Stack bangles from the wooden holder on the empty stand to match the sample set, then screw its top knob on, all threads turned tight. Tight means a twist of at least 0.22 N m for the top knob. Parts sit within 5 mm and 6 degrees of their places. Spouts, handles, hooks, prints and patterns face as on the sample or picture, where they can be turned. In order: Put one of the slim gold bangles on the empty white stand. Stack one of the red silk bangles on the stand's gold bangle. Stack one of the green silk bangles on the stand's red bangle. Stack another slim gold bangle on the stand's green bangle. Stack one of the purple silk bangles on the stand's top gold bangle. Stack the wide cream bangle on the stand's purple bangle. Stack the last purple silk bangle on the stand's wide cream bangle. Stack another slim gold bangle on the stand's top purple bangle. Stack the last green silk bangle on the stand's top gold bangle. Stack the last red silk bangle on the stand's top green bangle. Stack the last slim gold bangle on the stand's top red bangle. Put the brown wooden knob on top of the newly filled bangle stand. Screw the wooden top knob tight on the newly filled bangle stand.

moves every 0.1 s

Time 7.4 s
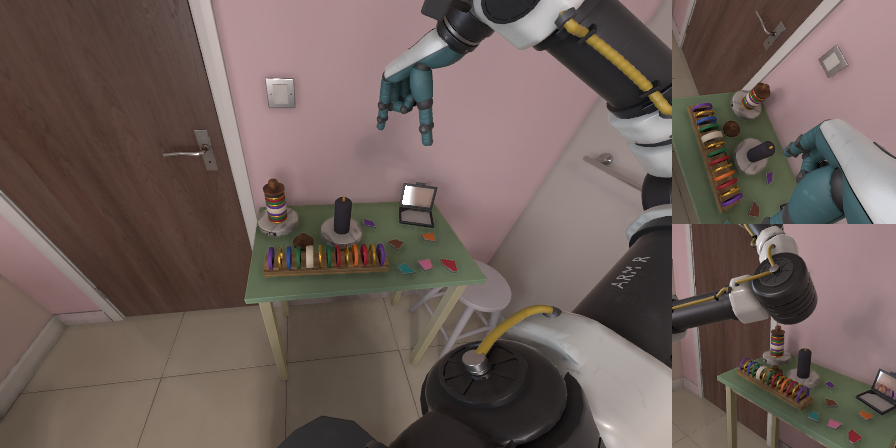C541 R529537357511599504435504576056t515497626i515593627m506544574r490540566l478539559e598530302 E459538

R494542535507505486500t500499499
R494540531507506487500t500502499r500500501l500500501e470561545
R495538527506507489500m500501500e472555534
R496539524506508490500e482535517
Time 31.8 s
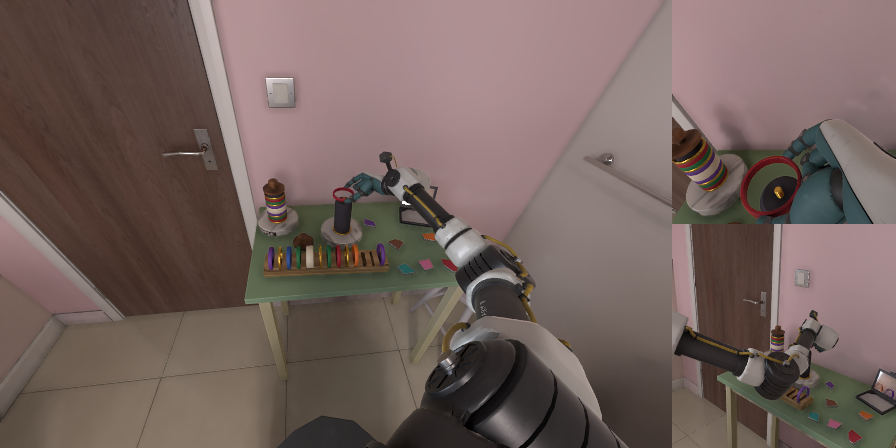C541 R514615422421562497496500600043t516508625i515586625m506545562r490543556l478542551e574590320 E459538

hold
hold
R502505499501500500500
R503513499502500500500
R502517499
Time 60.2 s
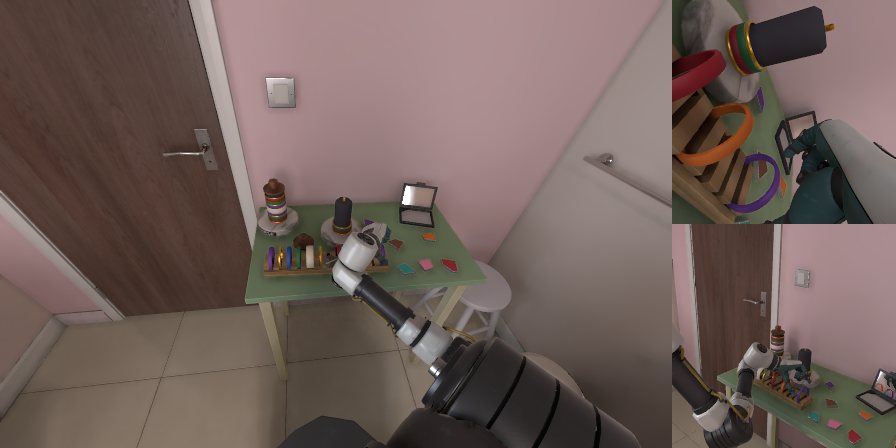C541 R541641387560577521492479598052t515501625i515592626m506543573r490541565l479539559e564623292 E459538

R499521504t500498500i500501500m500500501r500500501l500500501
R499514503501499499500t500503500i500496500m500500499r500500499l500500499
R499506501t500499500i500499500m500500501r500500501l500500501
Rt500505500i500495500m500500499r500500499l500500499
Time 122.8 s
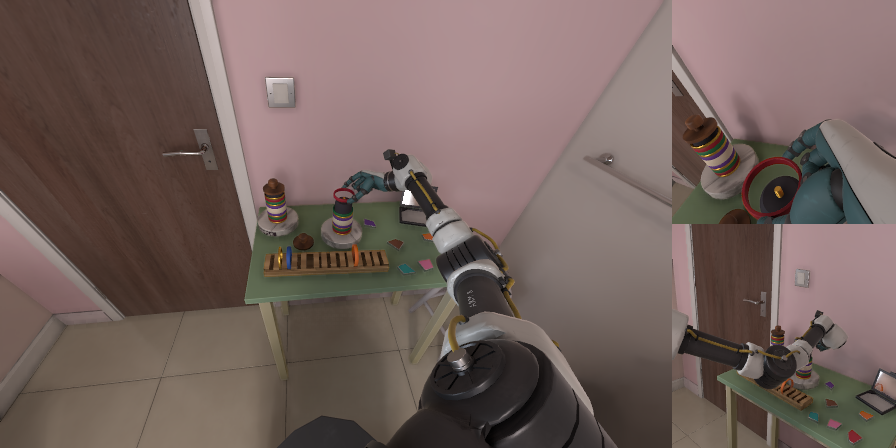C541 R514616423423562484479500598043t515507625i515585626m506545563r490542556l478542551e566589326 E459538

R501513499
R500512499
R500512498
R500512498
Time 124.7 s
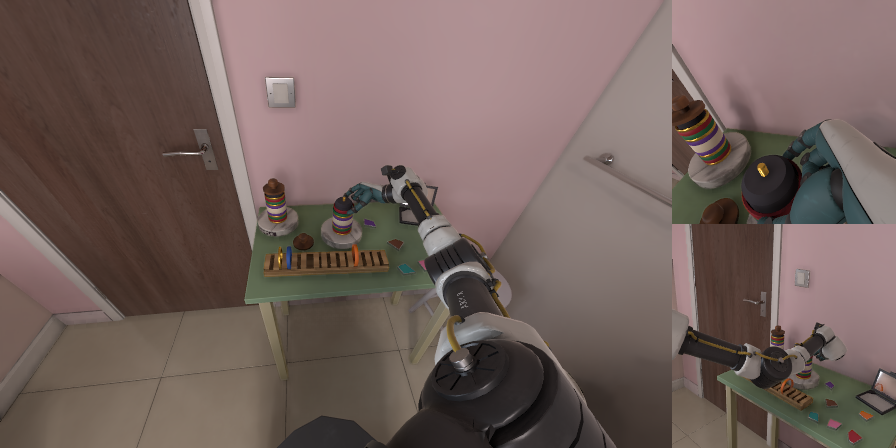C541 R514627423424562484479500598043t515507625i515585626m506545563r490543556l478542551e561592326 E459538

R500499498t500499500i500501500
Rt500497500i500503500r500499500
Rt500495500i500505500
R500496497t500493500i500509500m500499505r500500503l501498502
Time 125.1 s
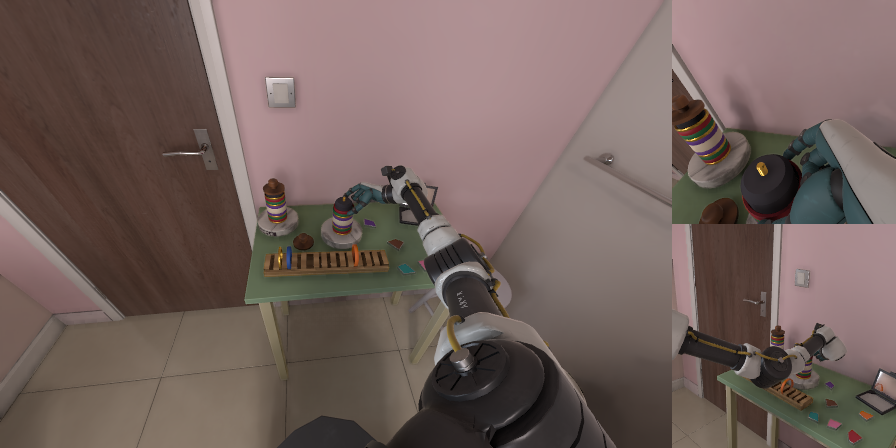C541 R515628423424562484479500598048t515504624i515589626m506545563r490542556l478542551e561592326 E459538

R500494497i500506500m500499506r500499504l501497503
R501487498i500503500m500500506l500498505
R501480498500500499500m500500506r500499506
R500470495500500494500m500500505l501500503
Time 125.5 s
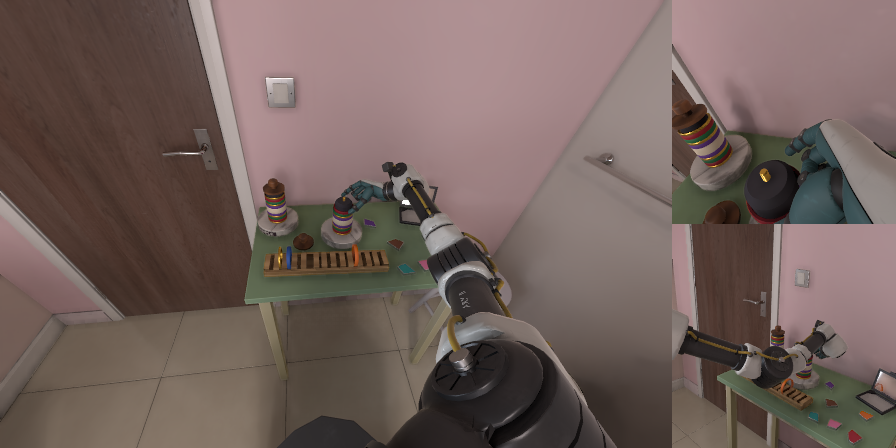C541 R515623423424563483479500598056t515498624i515595626m506544570r490541561l478539556e563591326 E459538

R496466491501500488500m500500504r500500504l501500502
R486471484501499483500m500500502r500500502
R477483478501499481500l500500502
R471495475501499480500
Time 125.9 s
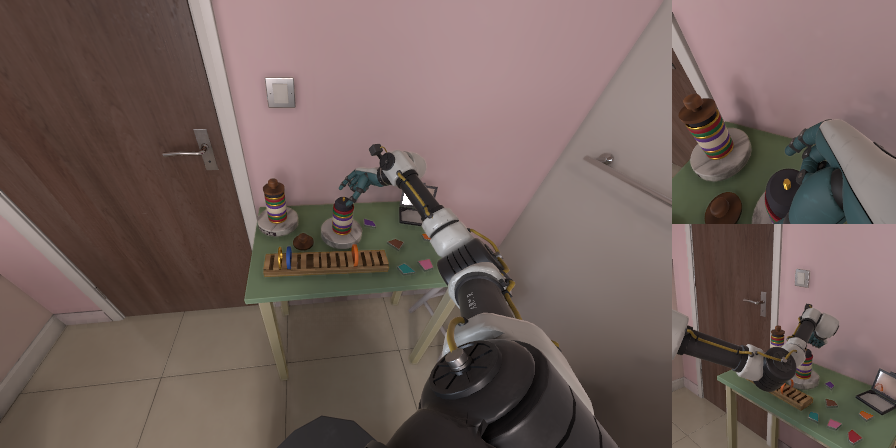C541 R512614419436575484478503598056t515498624i515595626m506544574r490540565l479539558e566591324 E459538

R470501474501499480500
R470503474501499480500
R471503474501499480500
R471504474501499480500
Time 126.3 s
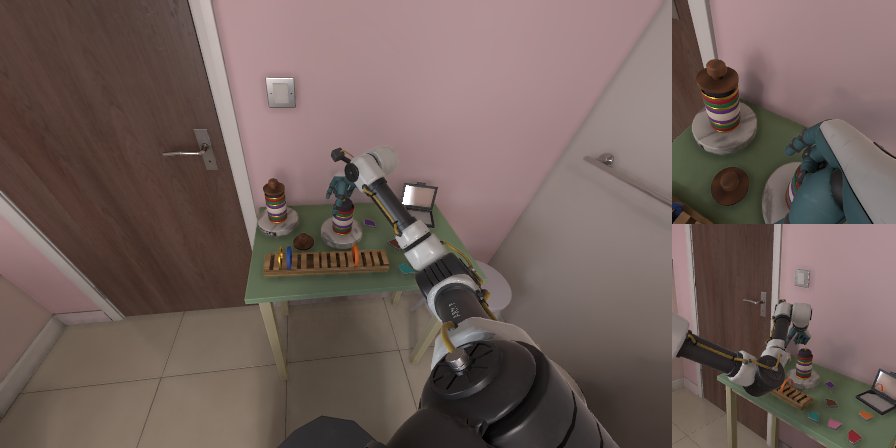C541 R500616408463592484479508597056t515498624i515595626m506544574r490540566l479539559e556600323 E459538

R471504474501499480500
R470504475501499480500
R470504474501499480500
R470505474501499479500
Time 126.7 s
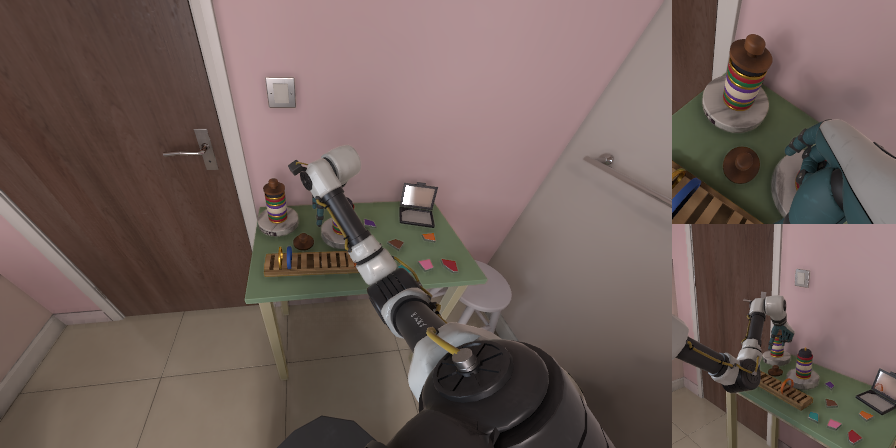C541 R489618398490598486481512597056t515498624i515595626m506544574r490540566l479539559e531610320 E459538

R470506474500499479500
R470506474500499479500
R470507474501498479500
R471508474501498479500
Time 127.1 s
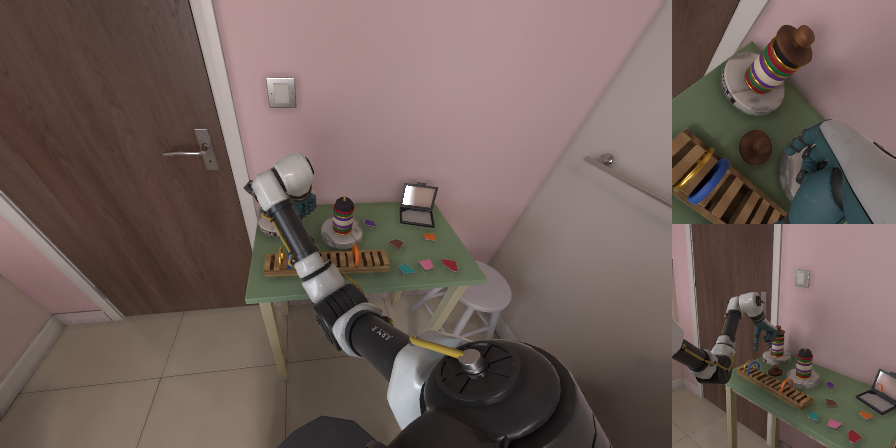C541 R478621388518597487484516597056t515498624i515595626m506544574r490540566l479539559e505612312 E459538

R470509476501499479500
R470512479501499479500
R471516483501499480500
R476521491501499481500
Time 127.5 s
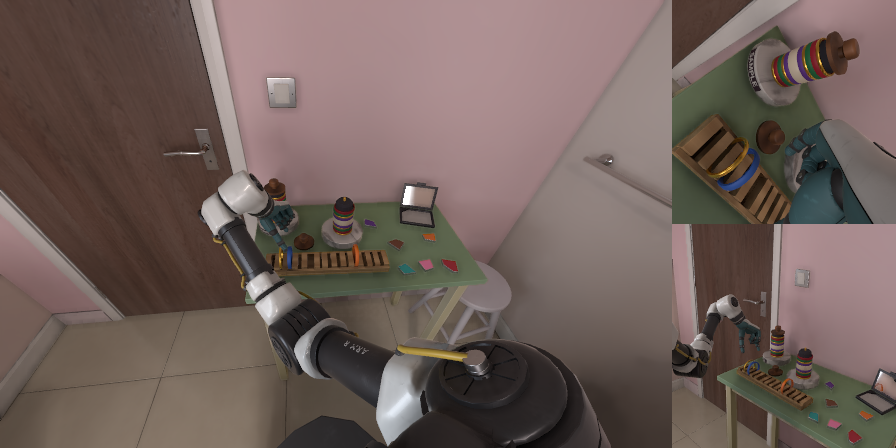C541 R467627380545588488488520597056t515498624i515595626m506544574r490540566l479539559e488610302 E459538

R482523500501499483500
R490520505501499487500
R496513506501500491500
R500506503
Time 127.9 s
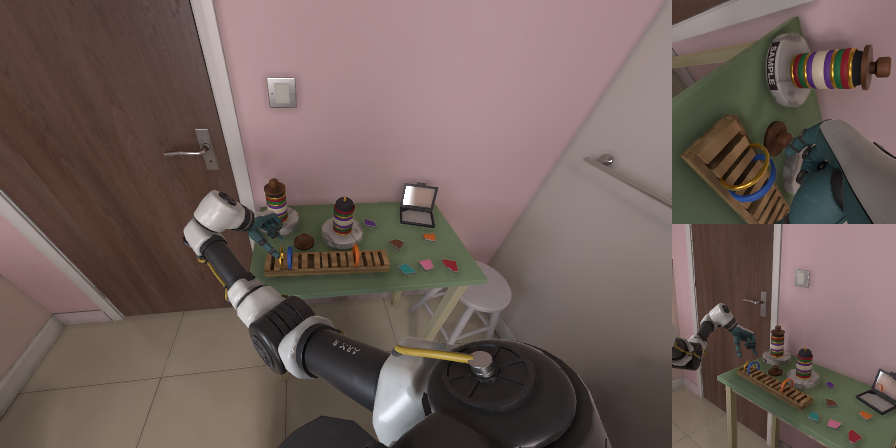C541 R463635381562577489491521597056t515498624i515595626m506544574r490540566l479539559e483605301 E459538

hold
hold
R500498499
hold
hold
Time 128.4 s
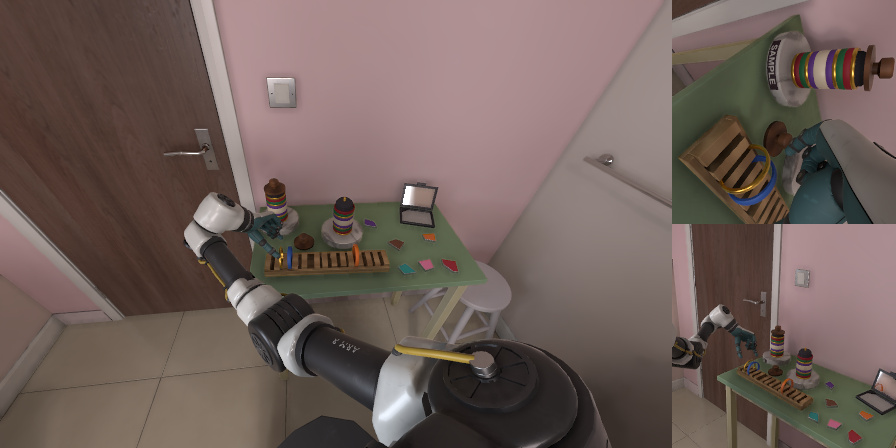C541 R463635382563577489491521597056t515498624i515595626m506544574r490540566l479539559e483605302 E459538

R500508500t500502500i500499500
R499518501t501508501i501493501m500500498r500500499l500500499
R499525501t500503500i500498500m501500500r500500501l501500500
R499523502t500508501i500493501m500500499r500500499l500500499
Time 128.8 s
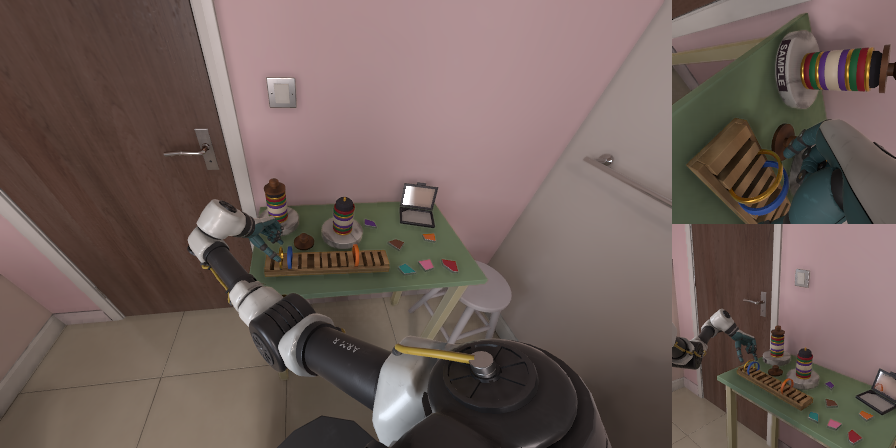C541 R462640382563577489491521597050t515503625i515591626m506544573r490540565l479539559e483605302 E459538

R499518501t500501500i500500499m500500501r500500501l500500501
R499510500t500507500i500494500m500500498r500500498l500501499
R499503499t500495499i500505499m500500501r500500501l500500501
R500499499
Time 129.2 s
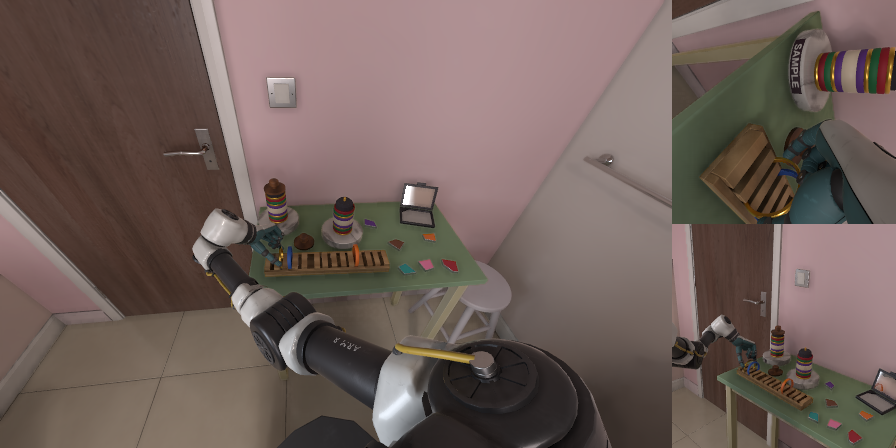C541 R462648383563577489491521597045t515506625i515588626m506544573r490540565l478539559e483605302 E459538

Rt500494499r500500501
hold
Rt500499500
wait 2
R500499499
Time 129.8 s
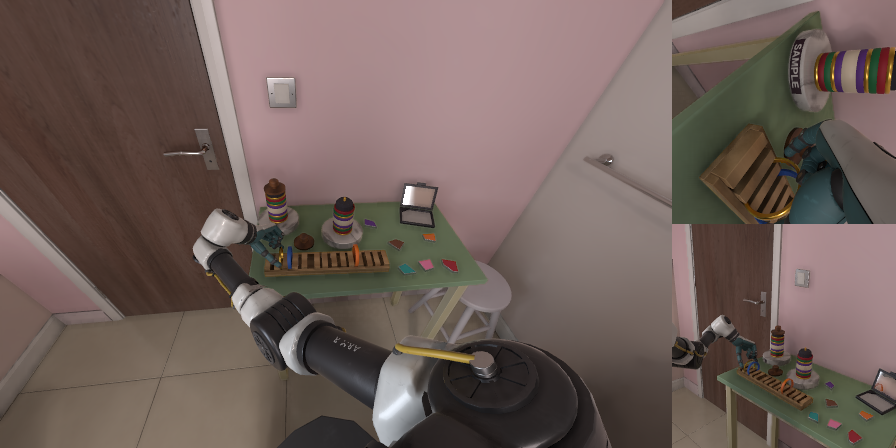C541 R462648383563577489491521597053t515500624i515593625m506544574r490540566l478539560e483605302 E459538

hold
hold
R500498499
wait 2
Rt500511500i500489500
Rt500505500i500496500r500500499l501500499
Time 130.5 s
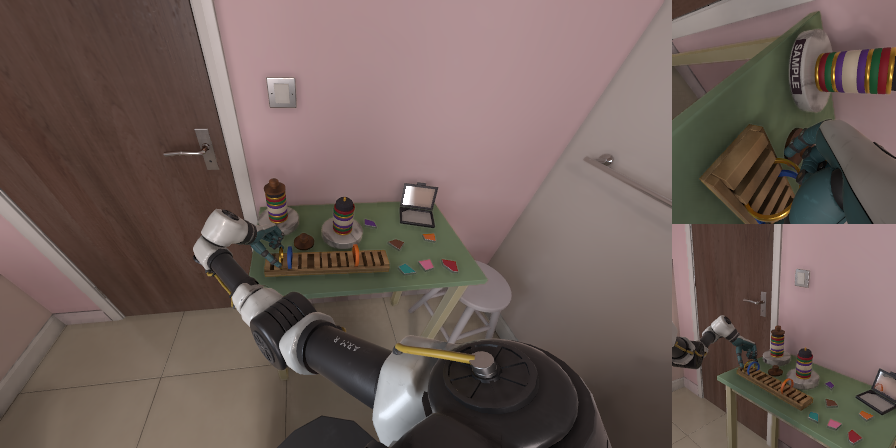C541 R462648383563577489491521597049t515503624i515590626m506544574r490540566l478539560e483604302 E459538

Rt500503500i500497500r499500500l501500500
Rt500501500i500498500
Rt500506500i500493500m500500498r500500499l500500499
Rt500509500i500490500m500500497r501500497l501500497
R500495499m500500497
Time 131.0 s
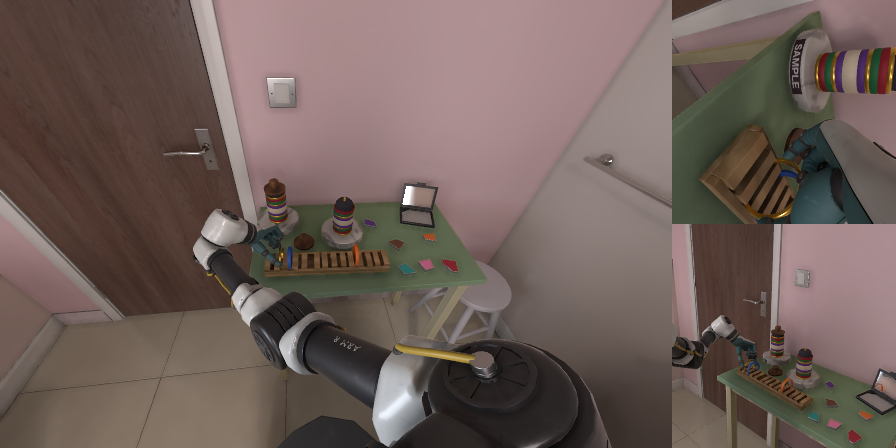C541 R462648383563577489491521597043t515507624i515585625m506544572r490540564l479539558e483604302 E459538

R500489499t501510500i501491500m500500497r500500497l501501497
R500481498m500500497r500500497
R500475496m500500497l500500498
R502469497500500503500m500500497r500500497l500500498
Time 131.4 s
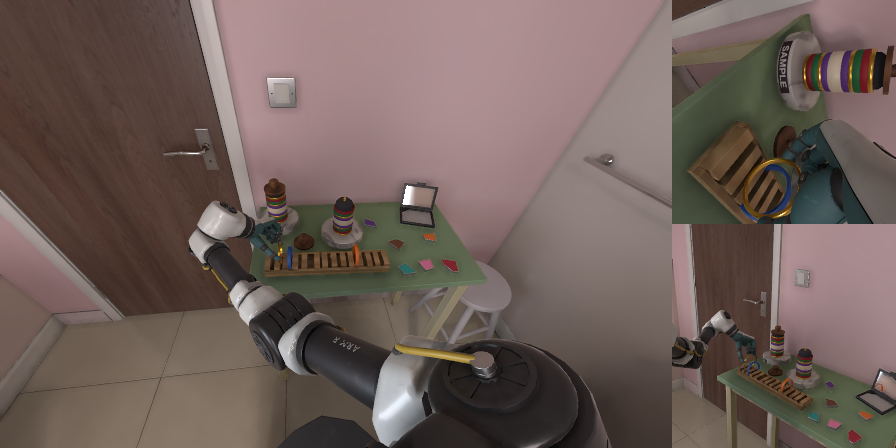C541 R462640383562577489491520597042t515507624i515585626m506544568r491540561l479539555e483604302 E459538

R504466500499500509500
R509465504499501514500m500500497r500500497l500501498
R515469508499501517500
R520473512499501519500m500500497r499501498l500501498
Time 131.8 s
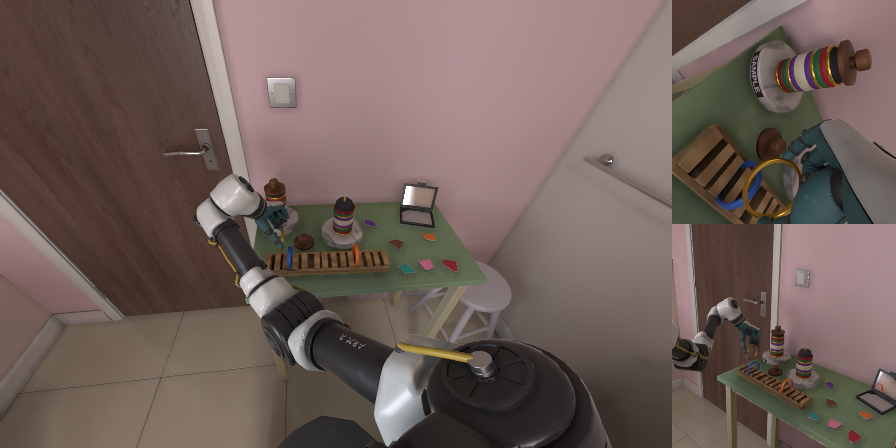C541 R465629385548587488489520597042t515507624i515585626m506544565r491540558l479540553e487606305 E459538

R524478516499501520500
R526483518499501520500
R528487518499501520500m500501499r500502499l500501499
R528489518499501520500
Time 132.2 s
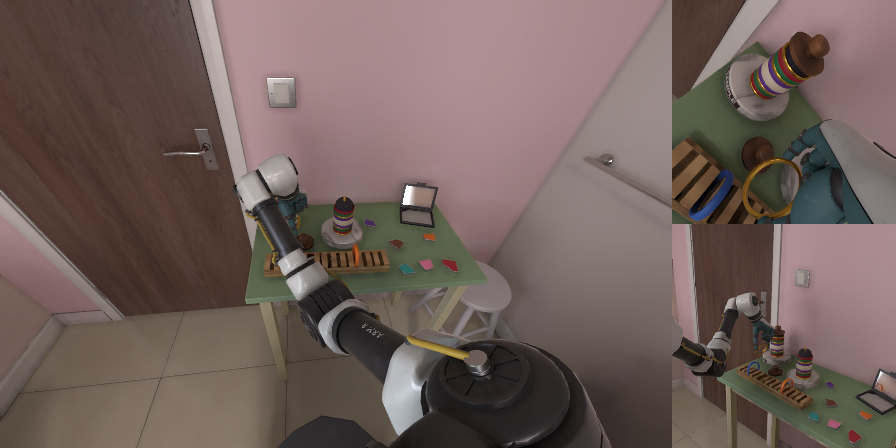C541 R475623393518597486484517597043t515507624i515585626m506544563r490542556l478541551e501608313 E459538

R528490518499501520500
R528491519499501520500
R528491519499501520500
R528491519500501521500
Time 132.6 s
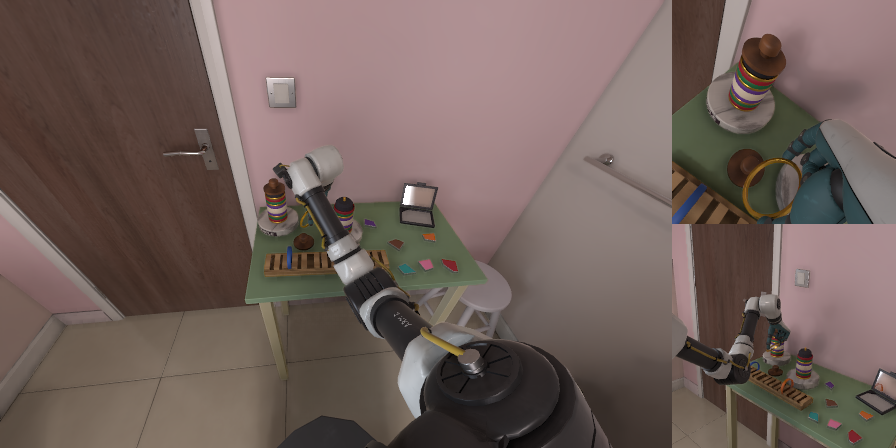C541 R486620401490598485481513597043t515507624i515585626m506545563r490542556l478542551e523608321 E459538

R528492518500501521500
R528492518499501521500
R528492518499501520500
R528493518499501520500
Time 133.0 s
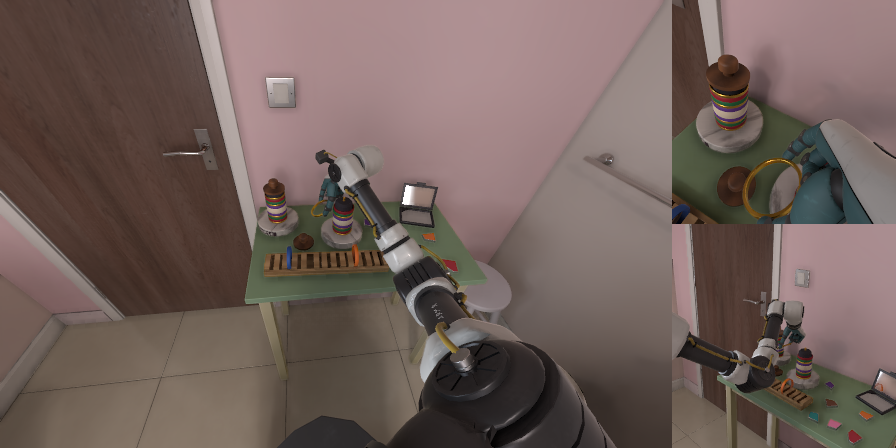C541 R495617408466593484479509597043t515507624i515585626m506545563r490542556l478542551e547603324 E459538

R528493518499501520500
R528493519499501521500
R528493520499501521500
R528495519499501520500
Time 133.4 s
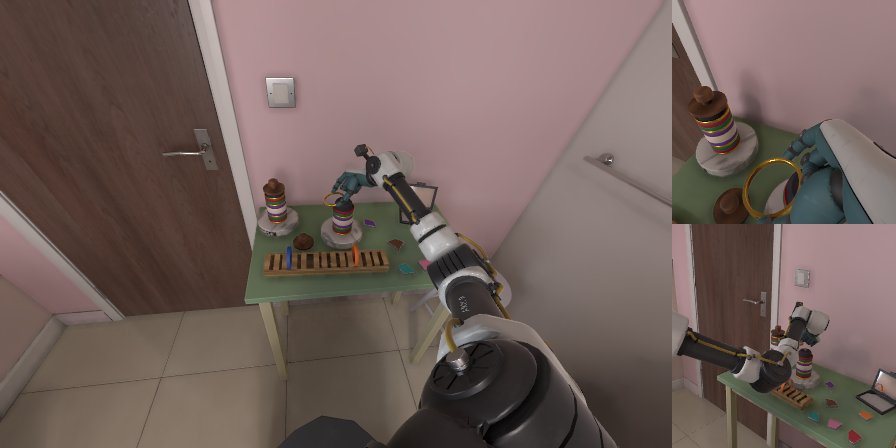C541 R505615416441579483478505597043t515507624i515585626m506545563r490542556l478542551e563594325 E459538

R526496517500501519500
R521499514500501516500
R513503508500501512500
R506503503500501507500
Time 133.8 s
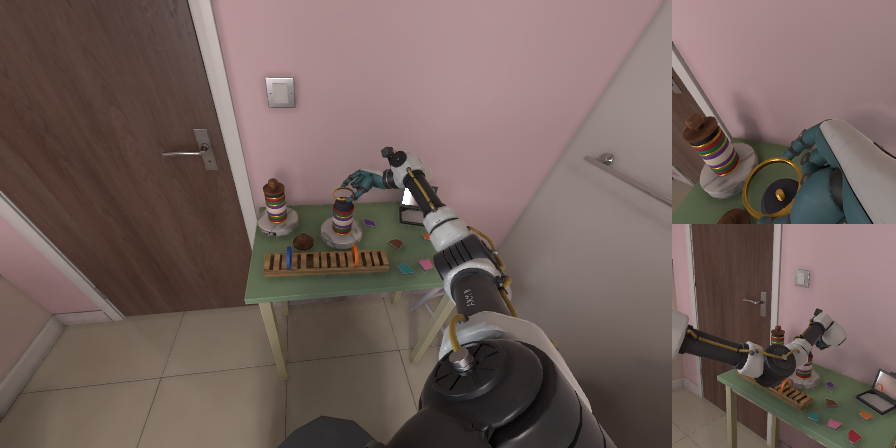C541 R513615423424563483479500598043t515507624i515585626m506545563r490542556l478542551e564589326 E459538

hold
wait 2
R500498498
hold
R500500498
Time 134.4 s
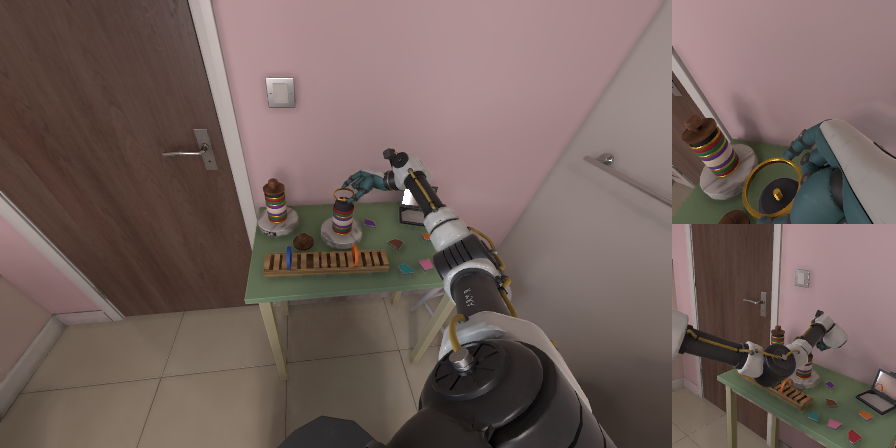C541 R514615423423562483479500598043t515507624i515585626m506545563r490542556l478542551e564589326 E459538

R501506497500500502500
R501513497500500503500
R501516498499500503500
R500515498
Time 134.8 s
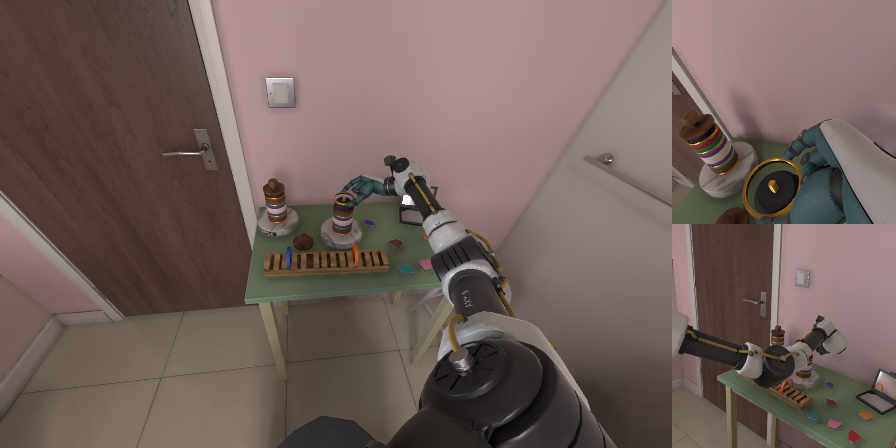C541 R514620423421559483479500598043t515507624i515585626m506545563r490542556l478542551e563590326 E459538

R500513497
R500511497
R500506498
hold
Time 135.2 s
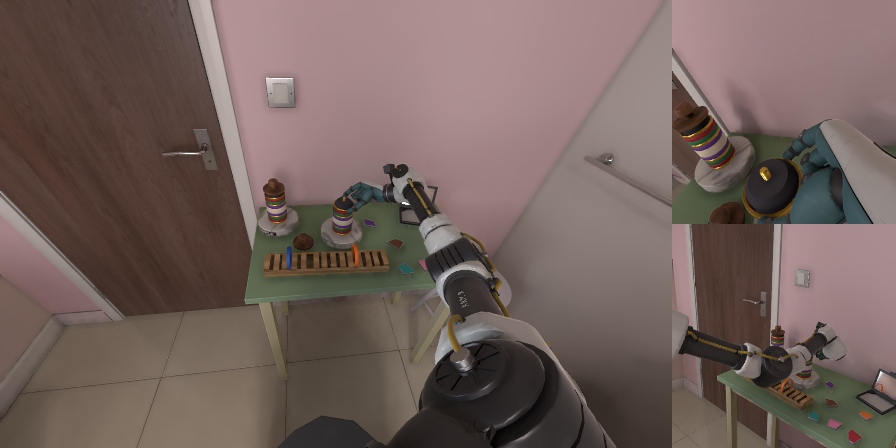C541 R514626423421559483479500598043t515507624i515585626m506545563r490542556l478542551e561591327 E459538

hold
hold
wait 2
R500497497
hold
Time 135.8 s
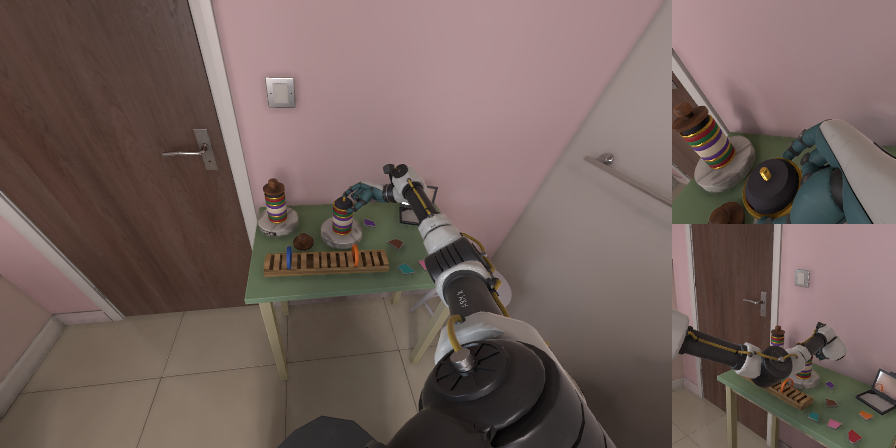C541 R514626423421559483479500598043t515507624i515585626m506545563r490542556l478542551e561591327 E459538

hold
hold
R500498498t500505500i500496500
R500499498t499500500i500499500
Rt500498500i500502500
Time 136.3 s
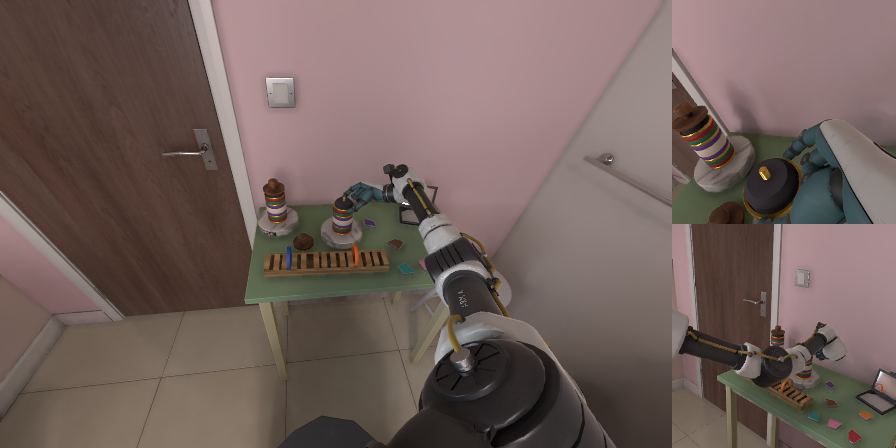C541 R514626423421559483479500598044t515506624i515586625m506545563r490542556l478542551e561591327 E459538

Rt500496500i500504500
R499496497t500492500i500509500m500499503r500499502l500499501
R500494497t500493500m500499507r500497503l501497503
R501488498m500498507r500499506l501498505
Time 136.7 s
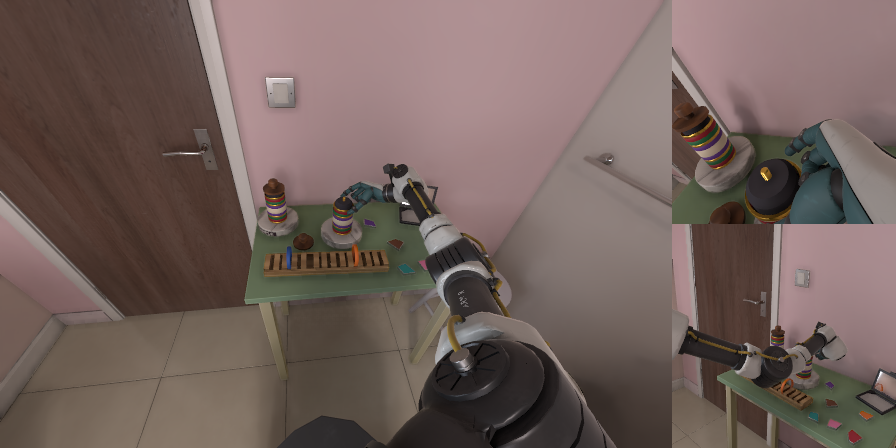C541 R514625423421559483479501598056t515499624i515595626m506544568r490540559l479540553e561591326 E459538

R501481498501500499500i500501500m500500506r500499504
R496472496502500494500m500500505l500500502
R489468493502500489500r500500502l500500503
R477477488503500485500r500500502
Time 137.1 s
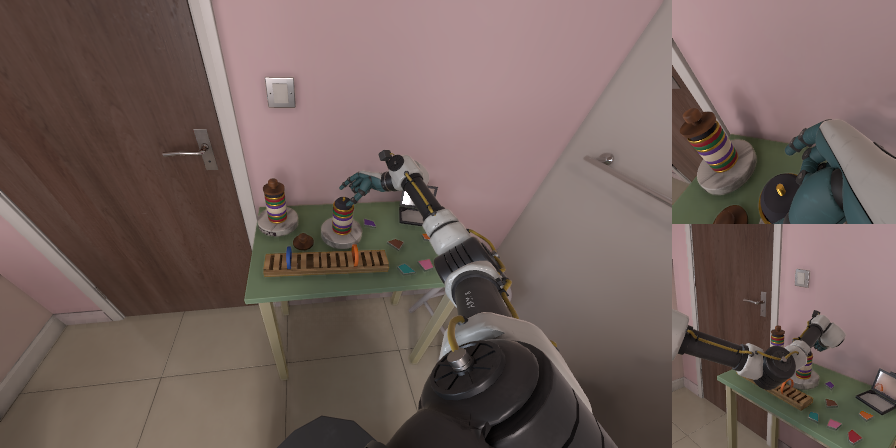C541 R512615422428567484479500598056t515498624i515596626m506543574r490540563l478539557e565590325 E459538

R467490486504500483500r500500502l500500503
R461501484504500482500r500500502
R460503486504500482500r500500502
R461505486504500481500
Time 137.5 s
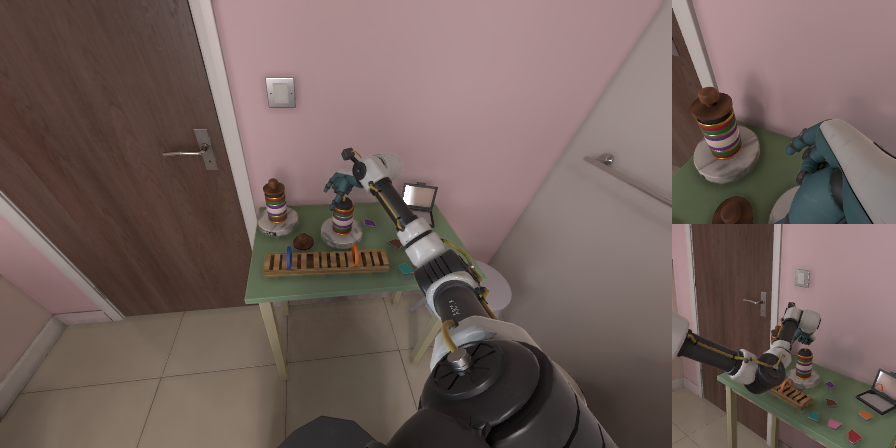C541 R499616417444582488479500598056t515498624i515596626m506543574r490540565l478539559e557598324 E459538

R462507486504500481500
R464510486505500481500
R466515486505500481500
R470521487504500481500
